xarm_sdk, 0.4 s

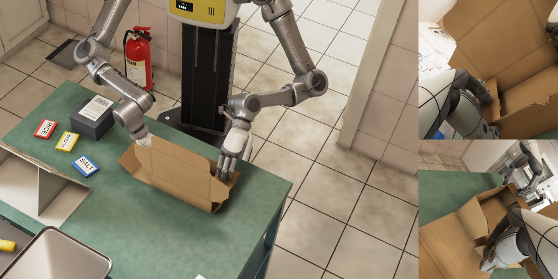R 681 32 855, 23 -3 -97, -6 100 -4, 0, tips 19 45 122, 19 59 124, 7 50 66, -11 47 60. L 649 267 899, 29 -1 -96, -95 5 -29, 48, tips 13 -19 134, 24 -79 135, 6 -88 135, -11 -79 131. Base. Camera 1778 466 2362, -64 -15 -75, -28 96 5
right.set_servo_cartesian([680.7, 31.7, 854.8, -177.6, 13.1, -176.1])
right.set_gripper_position(0)
right.move_thumb(18.8, 45.4, 122.0)
right.move_index(19.3, 58.8, 123.7)
right.move_middle(6.9, 49.6, 66.2)
right.move_ring(-10.8, 47.1, 60.2)
left.set_servo_cartesian([649.0, 267.3, 899.3, -162.9, 0.2, -92.9])
left.set_gripper_position(396)
left.move_thumb(13.4, -18.9, 133.8)
left.move_index(24.2, -78.8, 134.9)
left.move_middle(6.4, -88.0, 135.1)
left.move_ring(-11.2, -79.3, 131.4)
base.move(0.0, 0.0, 0.0)

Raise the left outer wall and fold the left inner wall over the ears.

right.set_servo_cartesian([680.8, 31.8, 852.2, -177.7, 12.8, -176.1])
right.move_thumb(27.8, 68.4, 108.0)
right.move_index(22.5, 42.9, 114.8)
right.move_middle(6.9, 48.0, 68.0)
right.move_ring(-10.8, 47.2, 60.2)
left.set_servo_cartesian([641.5, 265.7, 884.9, -163.7, 0.1, -91.2])
left.set_gripper_position(510)
left.move_thumb(12.5, -13.8, 133.5)
left.move_index(25.0, -87.9, 135.7)
left.move_middle(6.4, -87.0, 135.9)
left.move_ring(-11.2, -89.4, 131.3)
base.move(-0.1, 0.0, 0.0)
